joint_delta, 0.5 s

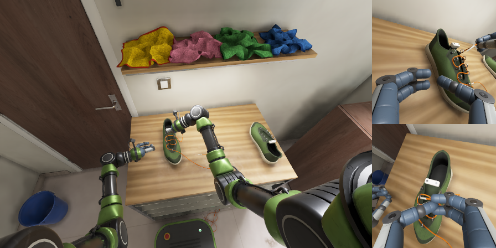R joints -8 19 83 54 -89 70, 627 -14 1032, 36 31 -88, 42 -90 -15, 0, tips 0 -2 127, 12 3 129, -12 2 129. L joints 14 4 76 84 -89 29, 581 127 980, 65 -58 -49, -41 -81 41, 10, tips 0 14 130, 12 -13 130, -12 -13 131. Torso joints 790. Base. Camera 107 -10 1787, 59 -9 -80, -15 -99 0

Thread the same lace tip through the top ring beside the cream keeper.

R484492496478582549500t500508494i500493496m500492495 L500500500500500500501t500500500i500500500m500500500
